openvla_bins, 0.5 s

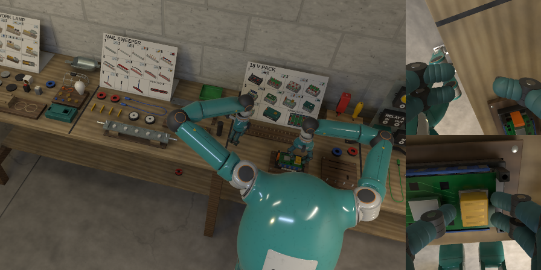R 458 112 1792, -3 65 76, 97 19 -13, 34, tips 0 -26 145, 12 25 147, -12 25 146. L 163 18 1723, -6 64 76, 57 -60 55, 33, tips 0 26 129, 12 -24 131, -12 -24 131. Base. Camera 1485, 6 -65 -76

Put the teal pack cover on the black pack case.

126 109 107 131 100 96 137 128 112 128 128 145 128 128 145 128 128 128 128 128 128 128 68 128 128 128 128 128 128 128 128 128 128 128 128
